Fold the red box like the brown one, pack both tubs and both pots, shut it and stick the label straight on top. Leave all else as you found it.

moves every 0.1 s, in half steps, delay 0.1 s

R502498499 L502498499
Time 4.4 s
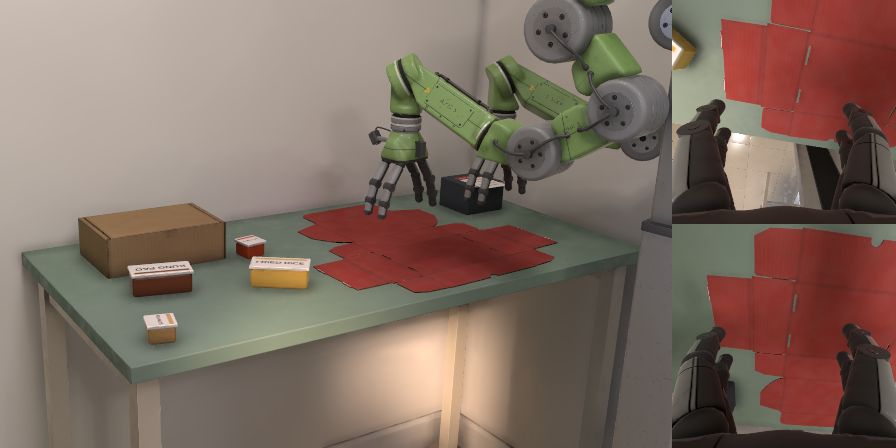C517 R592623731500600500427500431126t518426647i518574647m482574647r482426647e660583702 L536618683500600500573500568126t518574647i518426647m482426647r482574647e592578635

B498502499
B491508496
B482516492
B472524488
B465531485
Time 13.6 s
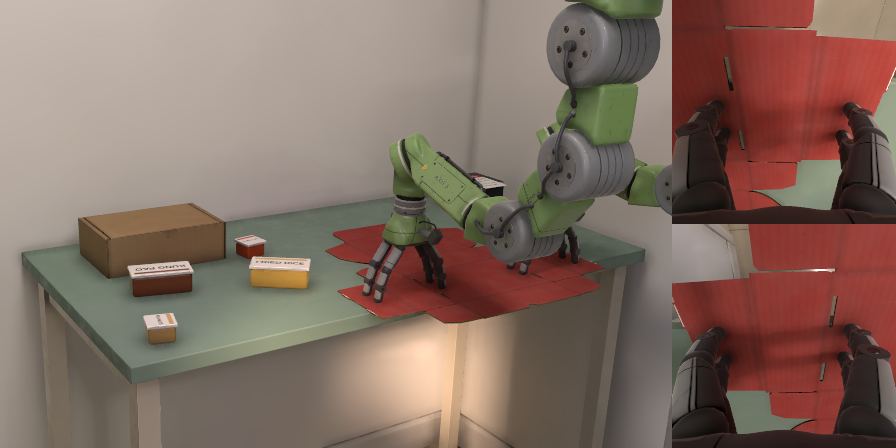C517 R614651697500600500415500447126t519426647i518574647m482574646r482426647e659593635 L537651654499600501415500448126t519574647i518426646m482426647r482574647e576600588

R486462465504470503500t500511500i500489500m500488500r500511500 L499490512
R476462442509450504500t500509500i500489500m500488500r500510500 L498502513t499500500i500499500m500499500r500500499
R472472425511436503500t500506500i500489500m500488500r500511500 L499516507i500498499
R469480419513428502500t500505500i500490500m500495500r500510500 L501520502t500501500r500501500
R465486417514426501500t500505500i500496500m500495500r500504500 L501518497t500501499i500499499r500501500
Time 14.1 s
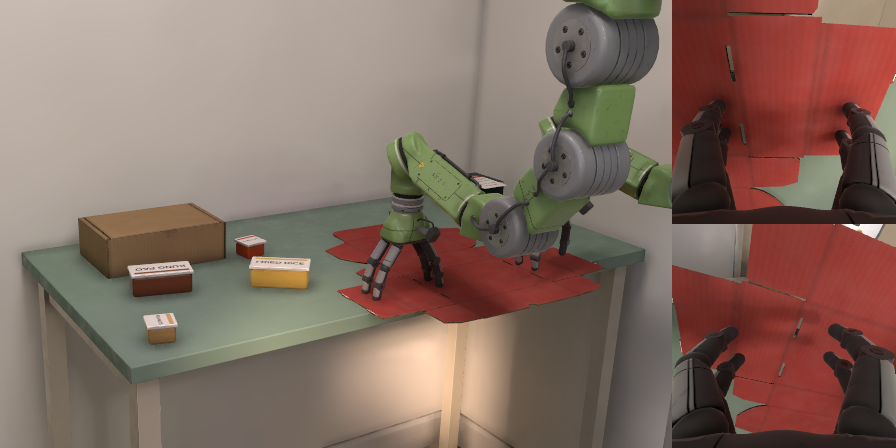C517 R608643685496600506441503420098t519442647i518556647m482555647r482444647e663592627 L536651657500600500415500448126t519574647i518427647m482426647r482573646e575599590

R462488418516426501500t500506500i500497500m500496500r500503500 L501520497
R461488421515426499500t500509501i500480500m500478500r500520500 Lm500500499
R460488419516428496500t500498500i500499500m500498500r500501500 Lr500501500
R457494414518430495500t500500499i500502500r500498500
R453502410520434496500t500499499i500508499r500492499 Lt499499501
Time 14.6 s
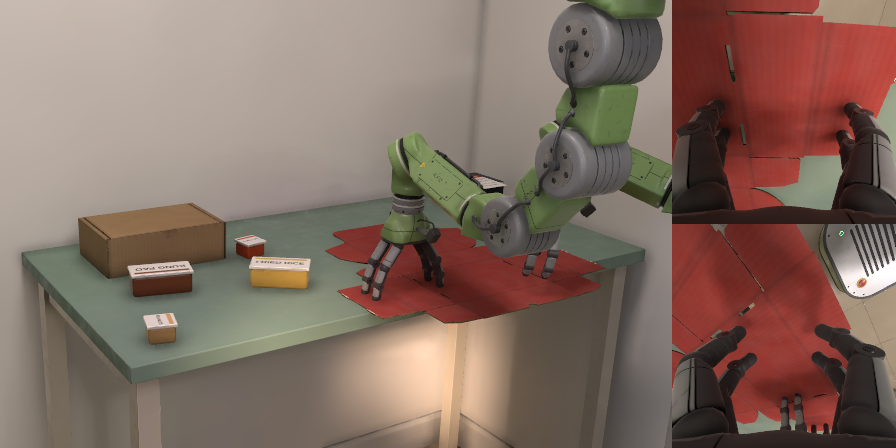C517 R599639664490598517502517402081t519448647i518545647m482544647r482455647e671592618 L537651657500600501415500448126t519575646i518426646m482426646r482574646e574599591

R448510410521438498500
R445518413521444498500
R457536435516458496500 Lm500501501
R467554463510474497500
R475554500504488500500
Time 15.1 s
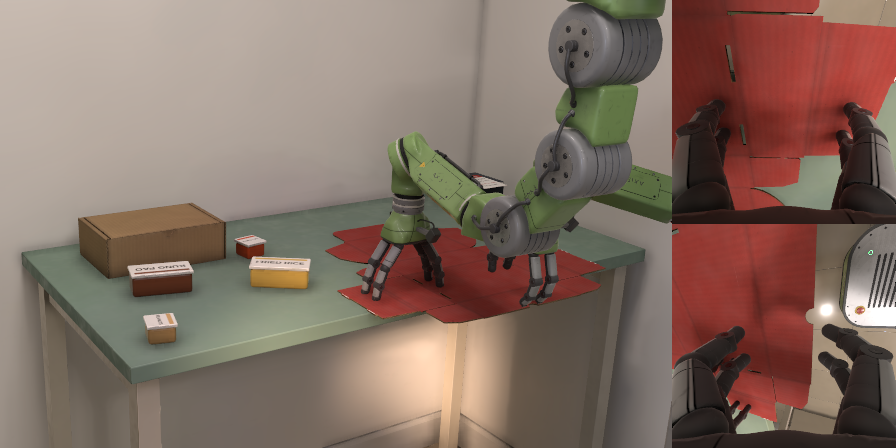C517 R587644643483594528547533418086t519449647i518550646m482550647r482450647e673594616 L537651657500600500415500448126t519574646i518426646m482426646r482574647e574599591

R477538526
R478510536498500501500 Lr500499500
R479486534 Lt498499501
R481456528e478482505
R482436525 L503518496499500498500t498498501e503506496
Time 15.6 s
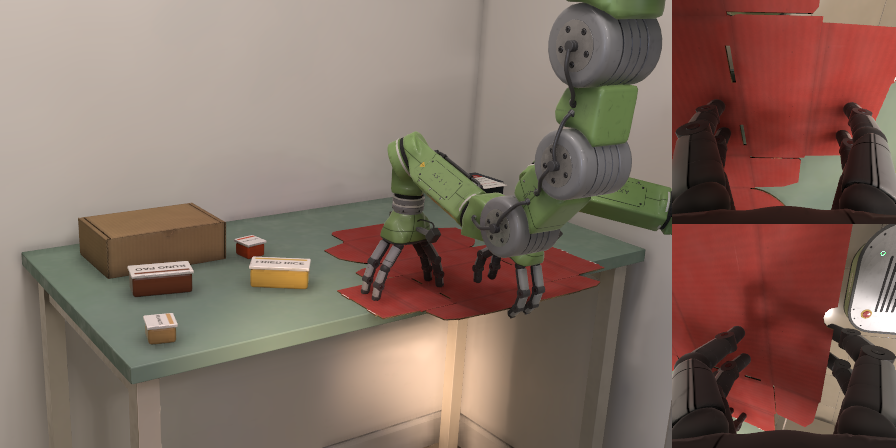C517 R582649649482594528550533420090t519449647i518554646m482554646r482449646e669596617 L536651657499600501415500447126t519575647i518426646m482426647r482574646e574599591

R478430532i500495501m500495501 Lr500499501
R472436542i500494501m500494501
R464446555i500493501m500493501e453476518
R458464563i500492501m500492500e449478523 Lt500497501
R457484568i500492501m500491500 Lr500498501
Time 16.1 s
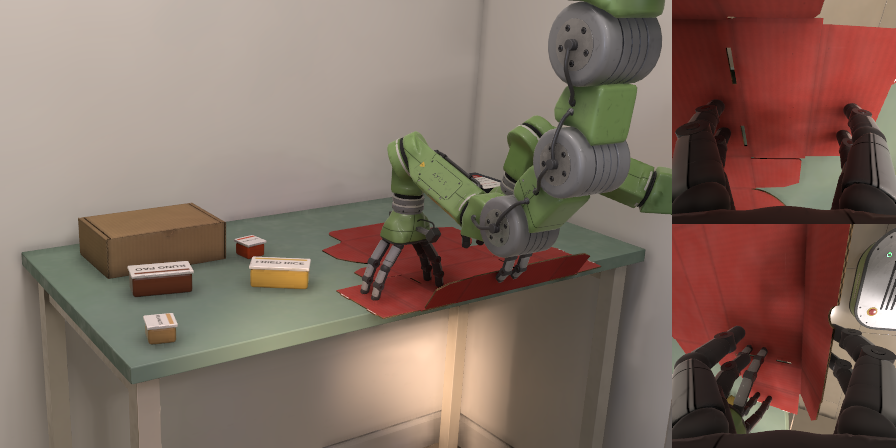C517 R576634658482594528551533420090t519449647i518554646m482555646r482449646e661591620 L536651657499600501415500447126t518575646i518425646m482426646r482575646e574599591

R458502567i500492501 Lt500496501i500501501m500502501
R466512556i500493501m500492501
R476516540 Lt500496501i500502501
R487510523i500494500 Lr500498501
Li500503501r500497501
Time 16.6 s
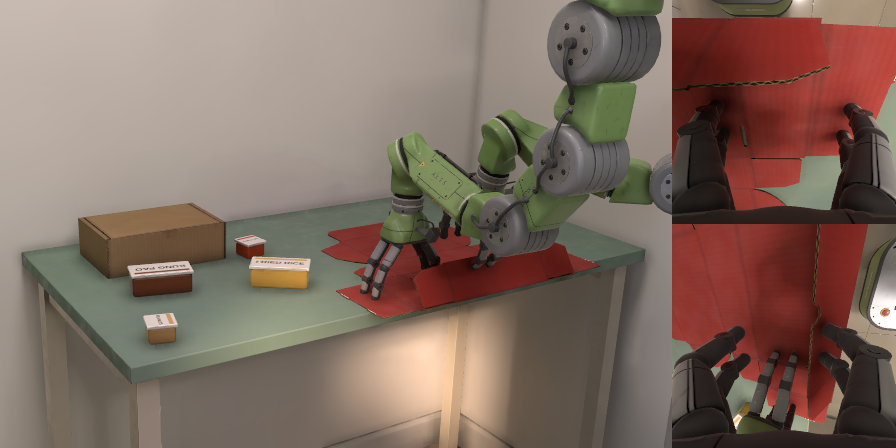C517 R568636671483594528550533420086t519449647i518550647m482550646r482449646e650589626 L536651657499600501415500447126t518575646i518424646m482425646r482575647e574599591

Lm500503501
R501500502i500496500 Li500503501
R500498504t500498500i500499500m500498500r500497500 Lt500496502
R495482512t500492500i500507501m500505501r500492500 Lt500495502i500504502
R489464522499500498500t500487500i500515500m500513501r500486500 Lm500503501
R490442532493498495500t500483500i500522499m500521500r500483500
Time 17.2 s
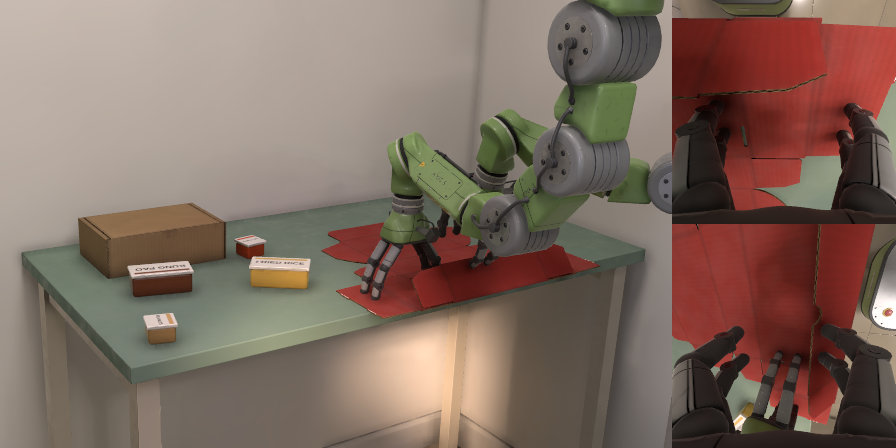C517 R567634672482594528550533420089t519446647i518551647m482551647r482447647e649589626 L536651657499600501415500447126t518575646i518425646m482425646r482575646e574599591

R497434538487496493500t500487501i500524497m500522498r500484500 Lr500496501
R513452534486496491500i500519497m500517497
R534480525486498491500t500494500i500505500m500506499 Lt500495502i500505501
R561502526483500489500t500497499i500495502m500497501
R580518532479500486500m500494502 Li500506502m500504502
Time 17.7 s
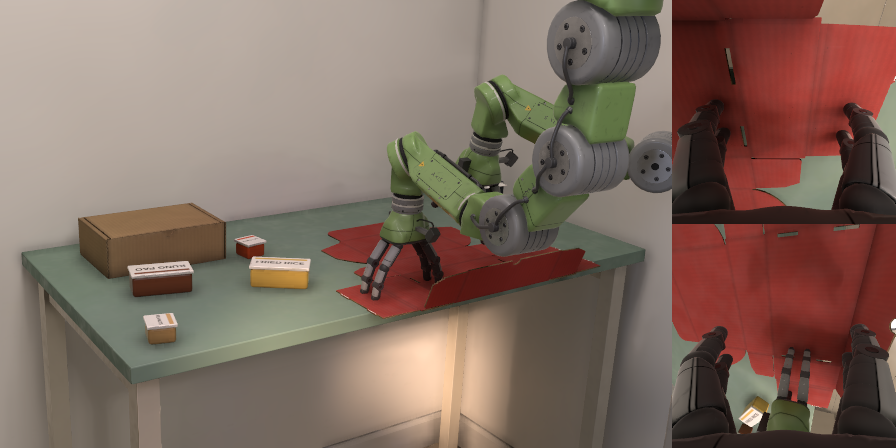C517 R569623680487597519554523419126t519427647i518582644m482580645r482426647e643581633 L536651657499600500415500447126t518575646i518425646m482425646r482574646e574599591

R577544530478500484500 Lt500494502
R562566524482500487500i500499500 Lr500496502
R542574516485500490500
R528566510489500492500
R515542503 Lt500494503r500495502
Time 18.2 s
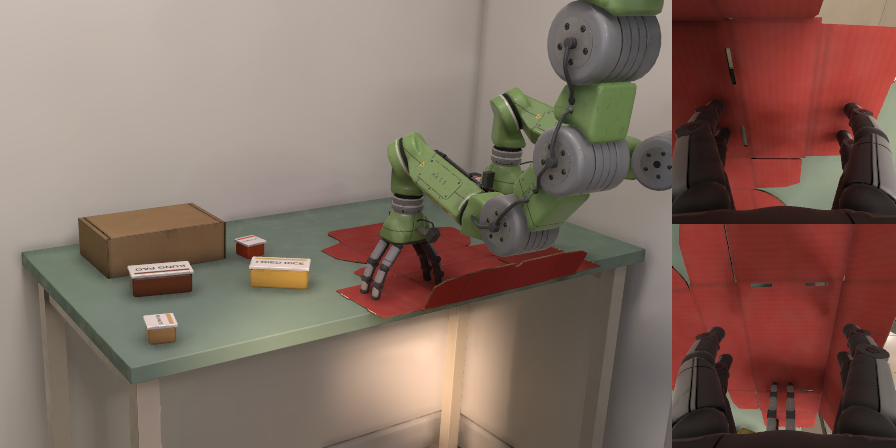C517 R586635686498600502555503417126t519426646i518574647m482574647r482426647e647582638 L536651658499600501415500447126t518575646i518425646m482426647r482575646e574599591

R505516502 Li500506503
R502508499 Lm500504502
R498512501
R498530501 Lt500493502i500507502m500504501
R498546501
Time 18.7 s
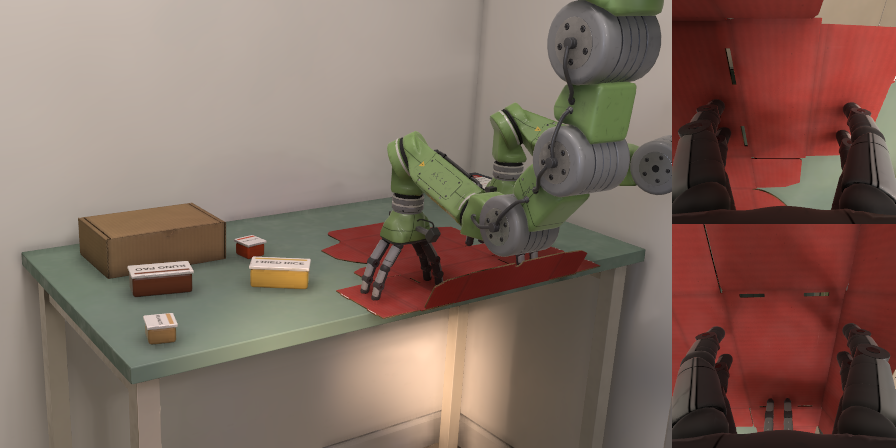C517 R588642687500600499556500417126t519426646i518574647m482574647r482426647e647584638 L536651658499600501415500447126t518574647i518425647m482426647r482574646e574599591

R498548501
R498540501 Lr500495502
R500530500
R502522499 Li500507503m500505502
hold
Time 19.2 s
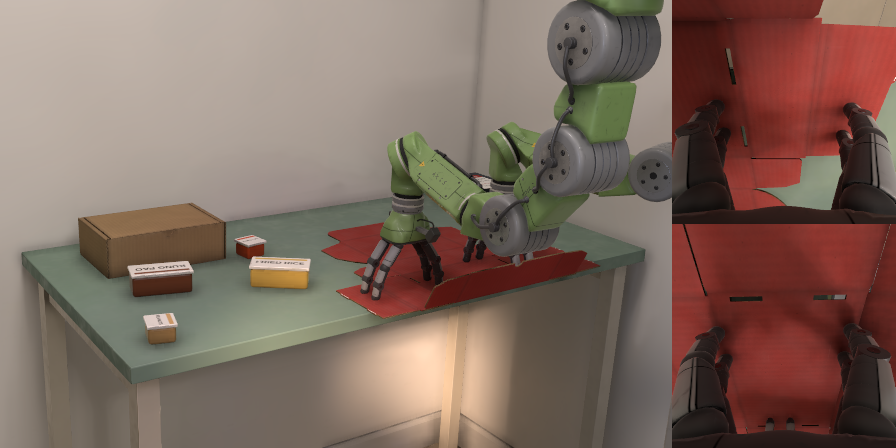C517 R588651688500600500556500417126t519426646i518575646m482575646r482426647e647587638 L536651657499600501415500447126t518574647i518425646m482426646r482574646e574599591

Ri500498501 Li500507503
Ri500497501m500498501r500499500 Lm500504502r500495502
Rm500497501
L503516494t500493501i500507501m500505501r500494501
Ri500496501 L503496494t500490500i500510500m500509500r500491500
Rm500496501 L503472492t500487500i500513500m500512500r500488500
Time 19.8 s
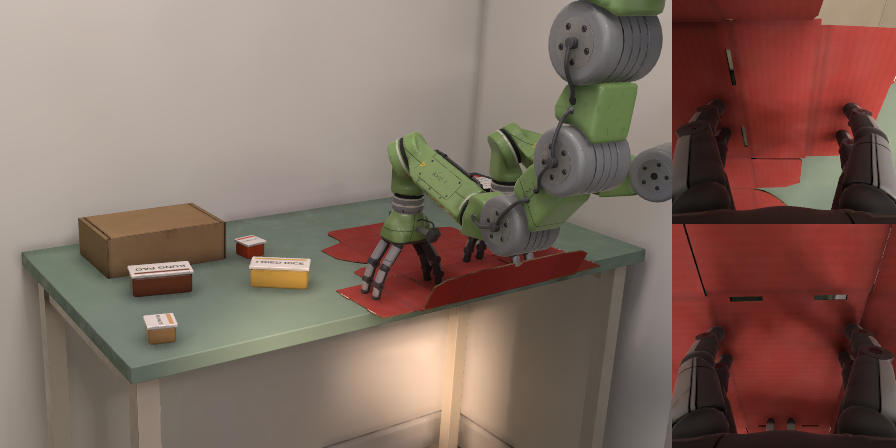C517 R588651688499600500556501417126t519426646i518576646m482576646r482426647e647587639 L536651657500600501415500447126t518573646i518427646m482427647r482573647e574599591

Rt499500500i500496502r500499499 L495438482498500501500t500489500i500511500m500511500r500489500
Ri500495502 L490412469496498505500t500493500i500511500m500511500r500489500
R503520496m500495502 L492414446496496509500t500495500i500511500m500511500r500489500
Ri500494503 L496426428493496513500t500496500i500504500m500504500r500496500
Rr500498500 L513448412491498514500t500495500i500504500m500504500r500496500
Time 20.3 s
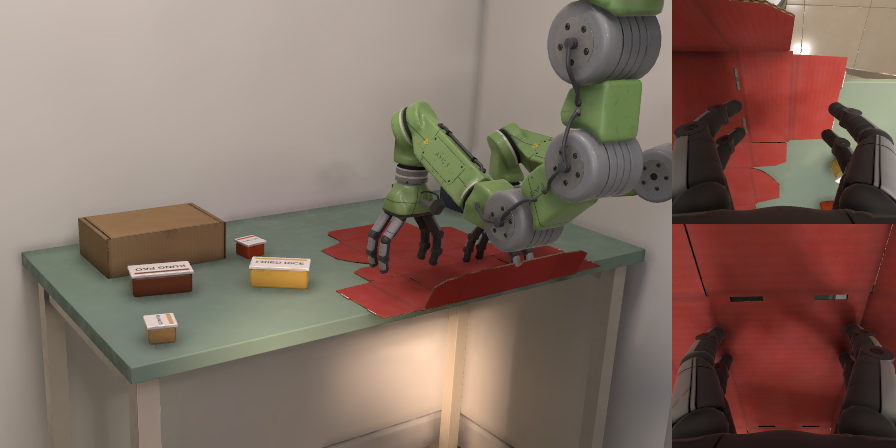C517 R588651688499600501555501417126t518426646i518576645m482576645r482426646e647587638 L535634648495600499416495446095t518557647i518446647m482446647r482554647e575596588

Ri500493503m500494503 L528466404492500515500i500509500m500508500r500491500
L541484397492500515500t500484501i500532497m500532497r500468497
Rt500501501i500493503m500494503 L543494396492498515500t500499500i500500499m500501500r500499500
Ri500493503m500494503 L539510403494500514500t500501500i500492500
Ri500493503m500494503 L533530413495500512500t500505499
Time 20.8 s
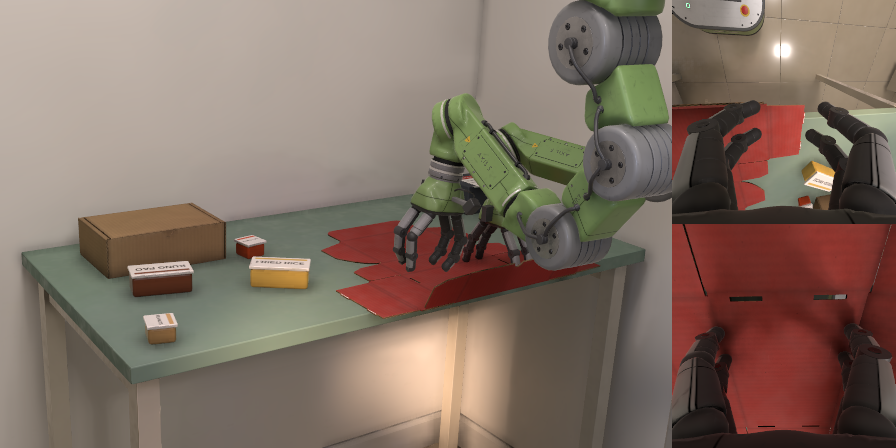C517 R588651688500600500555500417126t518425646i518575646m482575646r482425647e647587639 L543627623482598494418481446070t518548648i518461646m482461647r482539647e587596568

L521560441498500510500
Ri500493503m500493503 L506580477504500507500
Rm500493502r500500499 L487572514512502510500
L472548537519504510500
Ri500492503r500501500 L460524553522504507500
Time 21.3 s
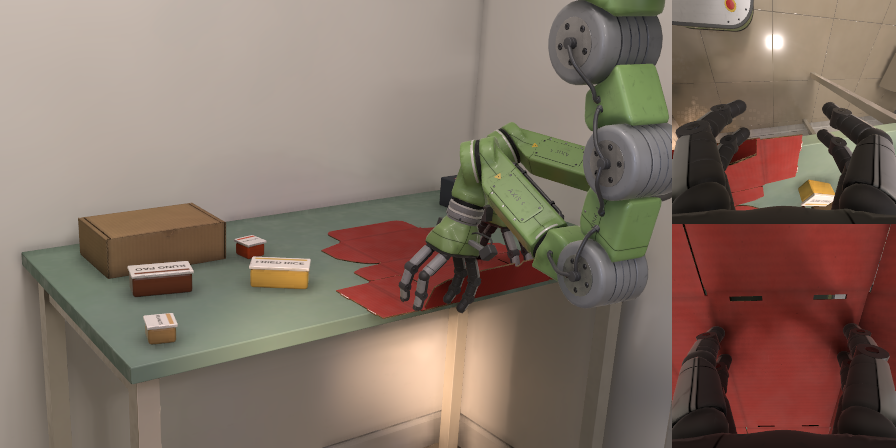C517 R588651688500600500556500417126t519425647i518575647m482575647r482425646e647587639 L545642615473596499420476446085t518550647i518450647m482450647r482550647e596604552

Ri500492502 L455512560520502499500
Rt499502500 L458506570513502486500
L467506574507502474500
Rt499503501 L479506581503502467500
L493506581497500465500m500499499
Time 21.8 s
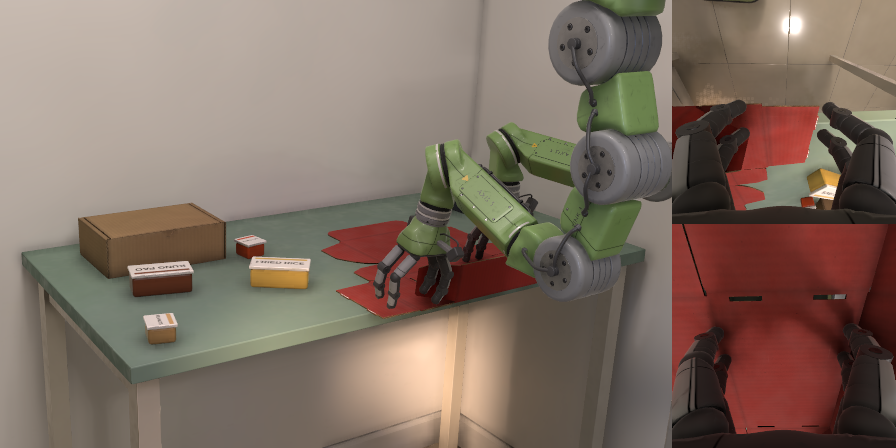C517 R588651688500600500555500417126t518425646i518575646m482575646r482425646e646587639 L536645632483598511417492445085t518551647i518450647m482449647r482550647e590605563

Ri500492503r500502501 L510506579494500467500
L524504576492500472500
Ri500491503m500492502 L538504568494502480500
Rt499503501m500492502r500502501 L549504555498500488500
Rm500491503 L563504530501500493500
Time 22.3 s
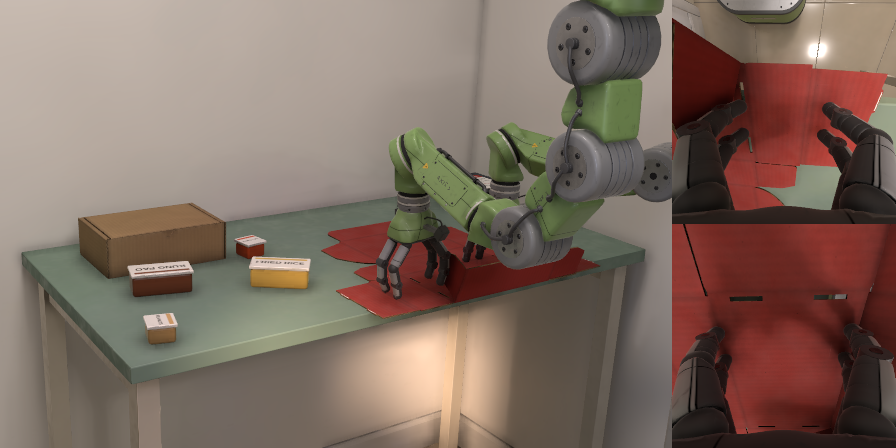C517 R588651688500600500555500417126t518426646i518575646m482575646r482426646e647587639 L542647651507600506416509446084t518550647i518450647m482449646r482550647e577601582

Ri500491504 L570502508m500500501
Ri500490504m500491504 L560500493i500498500
Rr500502501 L544500488
L523500492m500501500
Ri500490504 Li500498499e505464493
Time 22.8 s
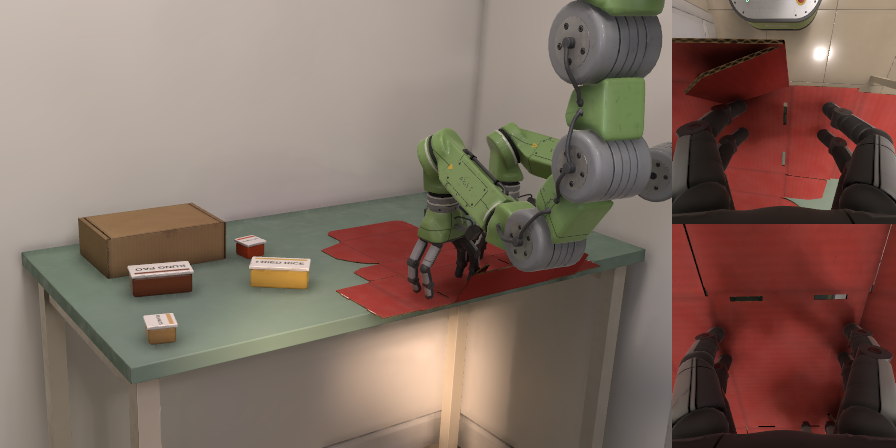C517 R587651688500600500555500417126t518426646i518575646m482575646r482426646e647587639 L556647652509599506417511446085t518550647i518450647m482449647r482550647e582601580

Rt500503502 Le501464497
Ri500489504r500502502
Rm500491504 Le501464497
Rt500504501
Rr500502501 L499502503
Rt499503501m500491503 L498504505
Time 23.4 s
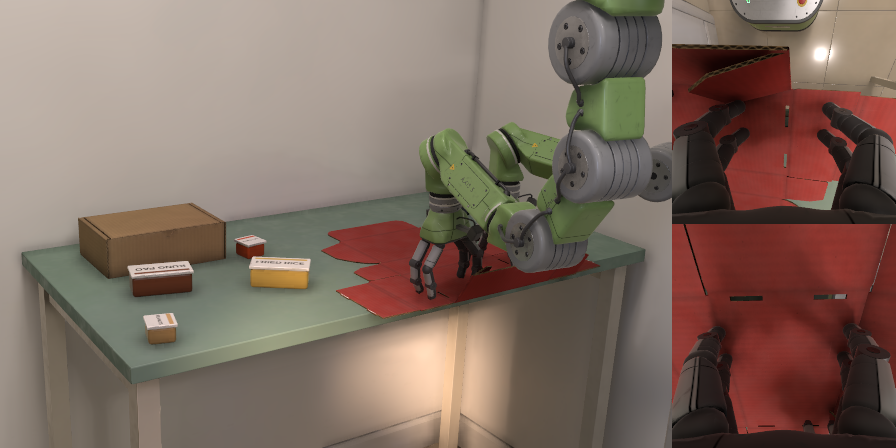C517 R587651688500600500556500417126t519426647i518574647m482574647r482426647e647587639 L556647652509599506417511446086t518550647i518449646m482449647r482550647e582601580

Rr500502500
Li500499501
hold
Rm500490503 Li500500501
hold
L493498504
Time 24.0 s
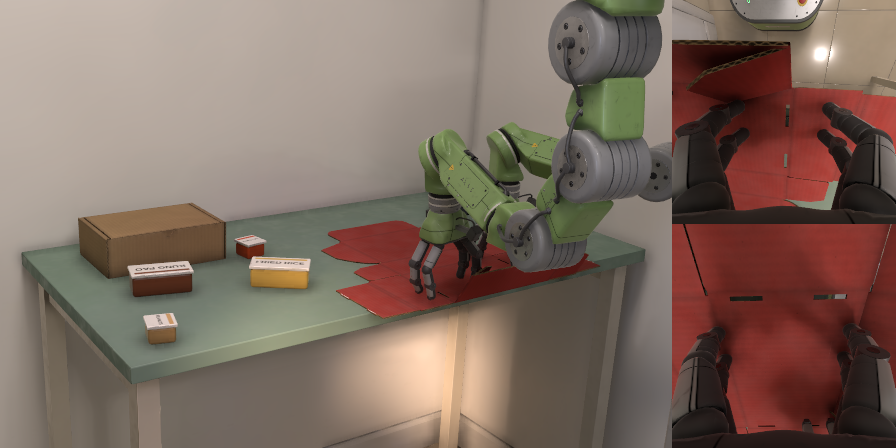C517 R587651688500600500555500417126t518426647i518574647m482574647r482426647e647587639 L556647652509599506417511446086t518550647i518448647m482449647r482550647e582601580

Ri500489504 L478492514
L456484528i500501500
L435474543499500498500
R504520498500500500500t500504501i500489503r500503501 L418468554503500496500
R504518498504500503500m500491503 L410468556507500492500
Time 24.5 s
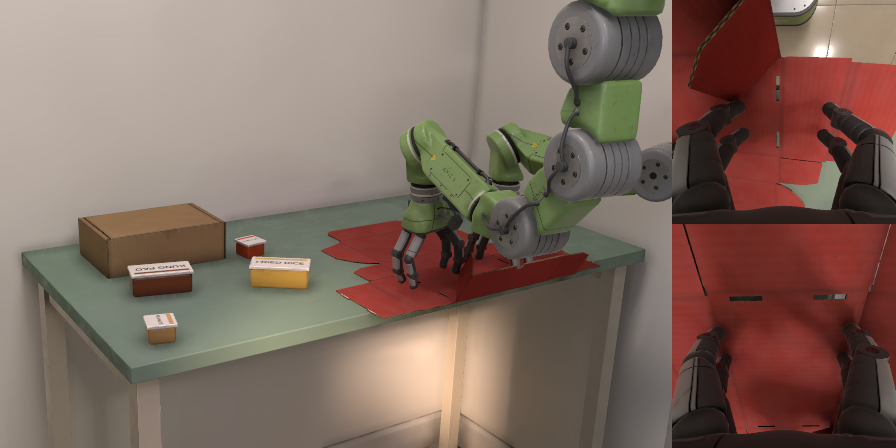C517 R588651688500600500555500417126t518426647i518574647m482574647r482425647e646587639 L546643658510599506417512446086t518550647i518449647m482449647r482550647e577598587

R504514495507500505500 L410474556511500487500
R506508495514500509500 L413480562513500486500
R507504492517500511500t500502500i500488504m500490503 L423492563513500486500
R507500492520500512500r500502500 L443510559512500489500
R506500495519500510500t500501500 L467528549509498491500
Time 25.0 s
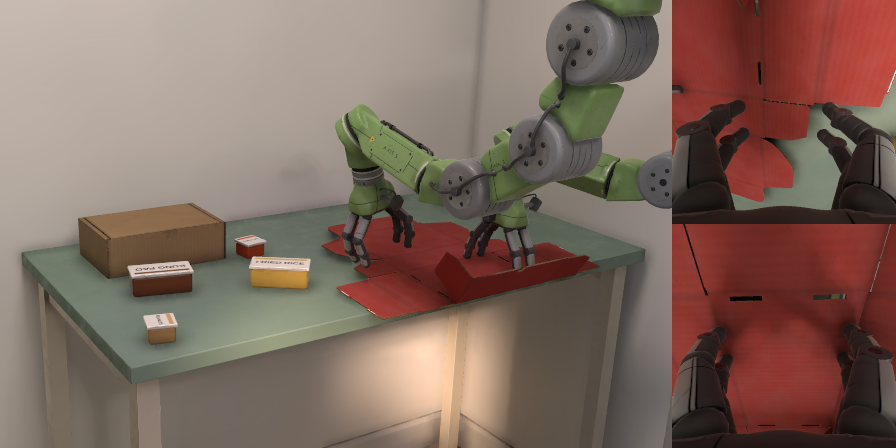C517 R588650687495600507555509417126t518428647i518573646m482573647r482427647e650589635 L525639674522596515419527448086t518550647i518449647m482449647r482550647e560588603

R504502498515500510500 L494540532
R502504499t500499500 L517538523
R501506502504500503500 L534526521
R499508503499500498500i500491503m500494502r500500501 L534510523
R500510504493500495500t500499500i500492503r500499500 L526502516
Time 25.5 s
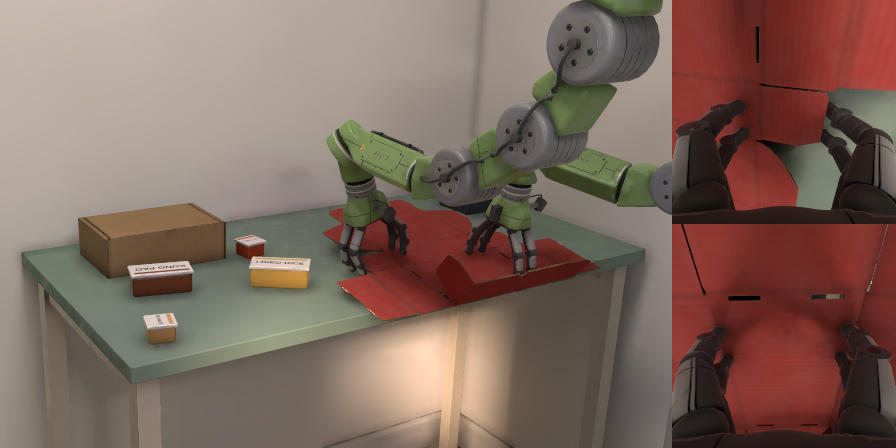C517 R588649687491599512555515418126t518427647i518572647m482571647r482428647e654591631 L526646682525595517420530448087t518552647i518449647m482449647r482550647e556584609

R500514504487500493500m500495502 L519494510
R498518505485500490500m500496502 L521480509501500502500
R499520503486500491500t500499500i500494502m500497502 L529464516500500504500t500496501
R503522501493500495500m500497502r500499500 L541454522498500505500t500495501
R504522498497500499500 L552454529498500505500
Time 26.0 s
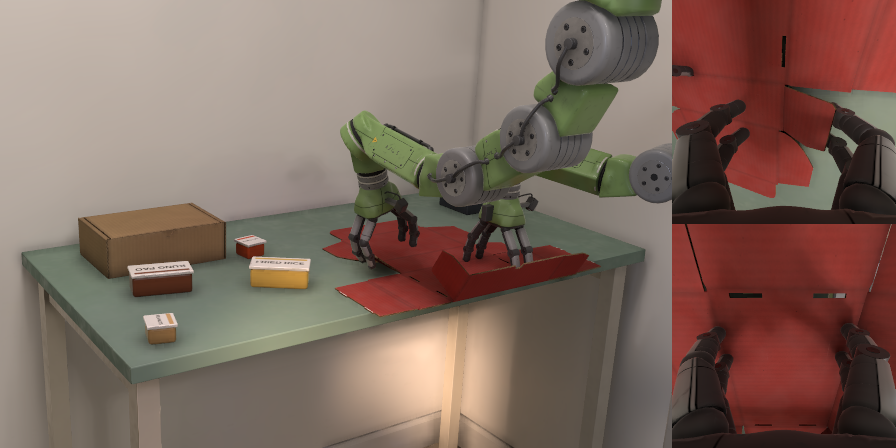C517 R587651688500600500556500417126t518426647i518572647m482572647r482427647e647587638 L531641686522596518419528448088t518553647i518449647m482449647r482550647e559584610

R505522497i500494502m500497501 L559466535498500505500t501496500
Rr500499500 L562484540498500505500
Ri500495502r500499500 L561502543
Rm500498501 L560520541499498503500
Ri500495502 L555536536500498504500
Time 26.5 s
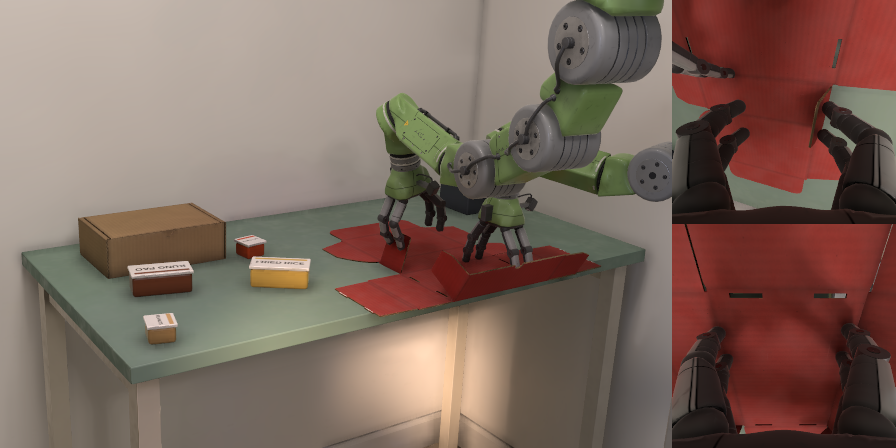C517 R587651688500600500556500417126t518426647i518573647m482573647r482427647e646587639 L546636695518597516418524448085t519550647i518449647m482449647r482551647e566582614

Ri500495502m500498501 L544546529500500504500t499499500
Ri500495502r500498499 L531542520500500504500
L518530513
Ri500495502 L507516505t500500499
hold
